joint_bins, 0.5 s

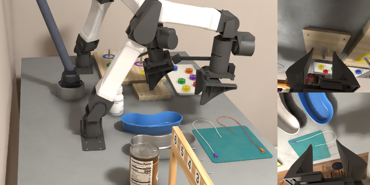R joints 0 28 71 84 90 3, 398 -294 915, -6 0 -100, 5 100 0, 75. L joints 53 25 92 55 100 51, 291 -8 839, 22 0 -98, 2 100 0, 61. Camera -9 -1571 1514, 15 90 -41, 99 -15 3

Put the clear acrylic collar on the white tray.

128 128 128 128 128 128 255 128 130 131 124 128 128 200
